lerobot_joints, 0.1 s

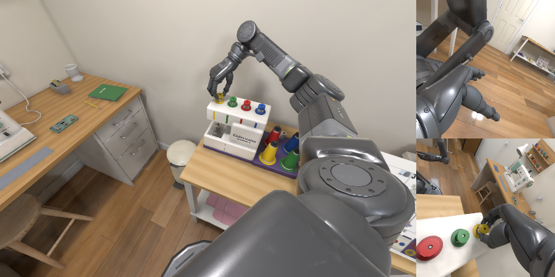R joints 68 61 -48 63 107 -95 -74, 482 -436 1026, 0 0 -100, 23 97 0, 18, tips 14 31 124, 23 65 125, 5 63 125, -11 43 56, -22 42 51. L joints -2 18 -26 31 41 -94 -107, -82 334 539, -77 44 -47, 51 86 -3, 96, tips 15 12 123, 21 -106 124, 4 -106 125, -13 -107 122, -28 -104 102. Torso joints 331. Base. Head -37 49. Camera 60 -49 1419, 51 -40 -76, -61 -80 1
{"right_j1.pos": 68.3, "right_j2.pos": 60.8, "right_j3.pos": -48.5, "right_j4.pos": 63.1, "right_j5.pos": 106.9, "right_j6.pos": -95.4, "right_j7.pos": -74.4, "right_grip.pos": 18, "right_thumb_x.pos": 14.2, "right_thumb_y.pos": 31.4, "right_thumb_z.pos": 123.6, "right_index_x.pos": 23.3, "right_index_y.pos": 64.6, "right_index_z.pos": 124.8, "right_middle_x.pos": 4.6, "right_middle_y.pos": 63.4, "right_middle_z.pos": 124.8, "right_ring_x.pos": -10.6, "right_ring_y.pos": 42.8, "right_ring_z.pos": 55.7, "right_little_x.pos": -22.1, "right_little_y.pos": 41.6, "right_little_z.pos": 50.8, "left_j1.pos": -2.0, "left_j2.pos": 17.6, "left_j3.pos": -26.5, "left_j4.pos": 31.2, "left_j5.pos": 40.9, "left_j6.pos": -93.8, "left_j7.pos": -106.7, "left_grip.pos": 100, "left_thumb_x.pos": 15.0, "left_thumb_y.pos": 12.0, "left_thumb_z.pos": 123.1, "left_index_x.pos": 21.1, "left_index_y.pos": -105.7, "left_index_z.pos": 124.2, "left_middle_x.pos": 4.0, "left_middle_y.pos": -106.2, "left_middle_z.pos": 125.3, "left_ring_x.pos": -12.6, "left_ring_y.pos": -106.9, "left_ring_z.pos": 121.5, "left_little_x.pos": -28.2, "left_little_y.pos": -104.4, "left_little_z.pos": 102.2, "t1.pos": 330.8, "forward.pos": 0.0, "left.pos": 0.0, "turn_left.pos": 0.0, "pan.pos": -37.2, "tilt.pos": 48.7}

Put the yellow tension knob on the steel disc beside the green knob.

{"right_j1.pos": 62.0, "right_j2.pos": 68.6, "right_j3.pos": -46.7, "right_j4.pos": 76.6, "right_j5.pos": 104.8, "right_j6.pos": -79.7, "right_j7.pos": -51.5, "right_grip.pos": 3, "right_thumb_x.pos": 20.3, "right_thumb_y.pos": 70.2, "right_thumb_z.pos": 103.7, "right_index_x.pos": 20.5, "right_index_y.pos": 41.8, "right_index_z.pos": 115.8, "right_middle_x.pos": 5.5, "right_middle_y.pos": 44.1, "right_middle_z.pos": 114.9, "right_ring_x.pos": -10.8, "right_ring_y.pos": 43.0, "right_ring_z.pos": 55.3, "right_little_x.pos": -21.6, "right_little_y.pos": 41.7, "right_little_z.pos": 51.0, "left_j1.pos": -2.1, "left_j2.pos": 17.6, "left_j3.pos": -26.4, "left_j4.pos": 31.3, "left_j5.pos": 40.9, "left_j6.pos": -93.8, "left_j7.pos": -106.7, "left_grip.pos": 100, "left_thumb_x.pos": 15.0, "left_thumb_y.pos": 12.0, "left_thumb_z.pos": 123.1, "left_index_x.pos": 21.1, "left_index_y.pos": -105.7, "left_index_z.pos": 124.2, "left_middle_x.pos": 4.0, "left_middle_y.pos": -106.2, "left_middle_z.pos": 125.3, "left_ring_x.pos": -12.6, "left_ring_y.pos": -106.9, "left_ring_z.pos": 121.5, "left_little_x.pos": -28.2, "left_little_y.pos": -104.4, "left_little_z.pos": 102.2, "t1.pos": 330.7, "forward.pos": 0.1, "left.pos": -0.1, "turn_left.pos": 0.0, "pan.pos": -37.3, "tilt.pos": 48.7}
